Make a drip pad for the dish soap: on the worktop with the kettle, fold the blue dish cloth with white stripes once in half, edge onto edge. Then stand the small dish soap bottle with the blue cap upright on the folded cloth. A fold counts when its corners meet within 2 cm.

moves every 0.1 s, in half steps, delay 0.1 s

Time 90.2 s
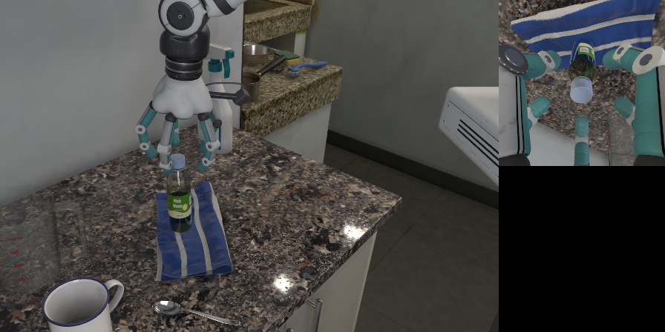C530 R473595434493600502421496439082t500451647i546485646m529540646r471540647l453485646e569487422

R520412495
R534416494
R544430492
R532458494
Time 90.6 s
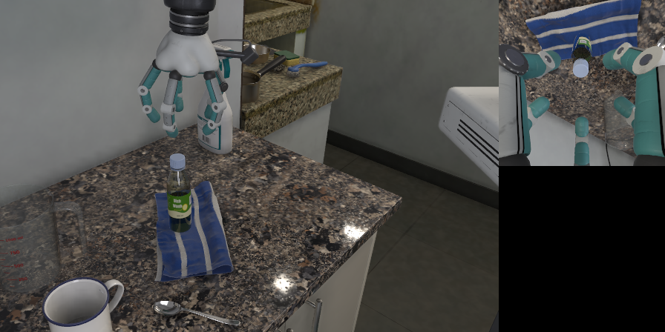C530 R478580433493600502421496439082t500451647i546485646m529540646r471540647l453485646e578477421

hold
hold
R500500500
hold
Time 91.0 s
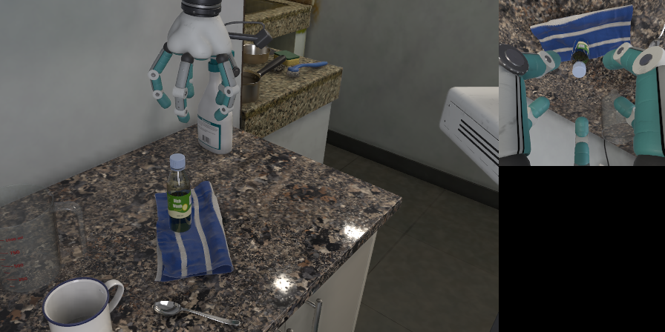C530 R480577432493600502421496439082t500451647i546485646m529540646r471540647l453485646e579476421

hold
hold
R504498502
hold
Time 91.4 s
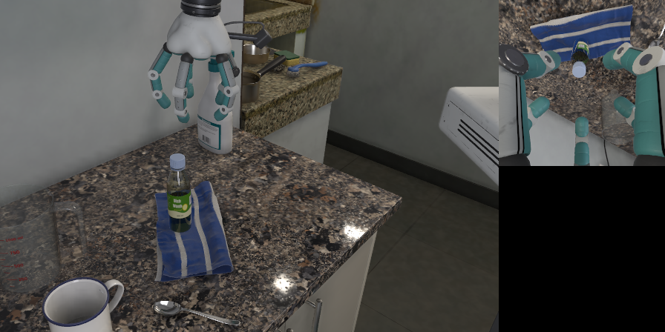C530 R481577433493600502421496439082t500451647i546485646m529540646r471540647l453485646e579475421

hold
hold
hold
hold
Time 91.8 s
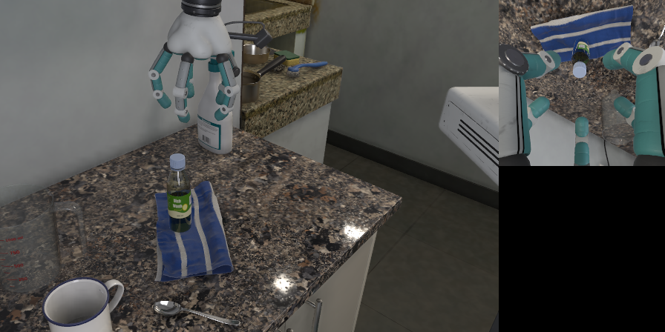C530 R481577433493600502421496439082t500451647i546485646m529540646r471540647l453485646e579475421

hold
R502498500
hold
hold
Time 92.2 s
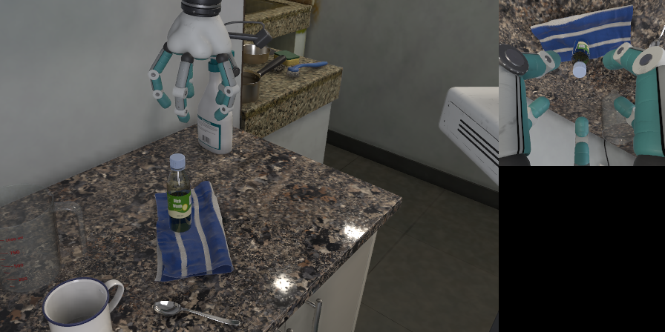C530 R481577433493600502421496439082t500451647i546485646m529540646r471540647l453485646e579475421

done
